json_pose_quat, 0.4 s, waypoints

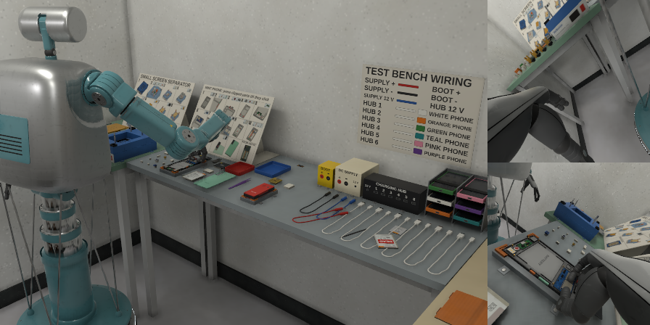R 463 -313 816, -14 4 -99, 25 97 1, 5, tips 18 32 107, 18 60 108, 7 43 65. L 80 305 720, 0 0 -100, -100 -1 0, 96, tips 15 12 123, 21 -106 124, 4 -106 125. Base. Camera -1157 -1361 1543, 83 42 -36, 45 -89 -1
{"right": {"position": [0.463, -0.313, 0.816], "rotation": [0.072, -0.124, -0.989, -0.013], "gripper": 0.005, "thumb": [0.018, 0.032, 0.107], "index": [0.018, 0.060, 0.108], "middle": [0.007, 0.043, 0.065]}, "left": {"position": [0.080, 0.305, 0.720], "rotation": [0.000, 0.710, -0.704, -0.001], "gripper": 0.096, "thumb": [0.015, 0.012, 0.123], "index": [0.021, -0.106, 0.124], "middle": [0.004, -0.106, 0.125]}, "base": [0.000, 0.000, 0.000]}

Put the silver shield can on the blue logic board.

{"right": {"gripper": 0.004, "thumb": [0.019, 0.032, 0.107], "index": [0.018, 0.059, 0.108]}}
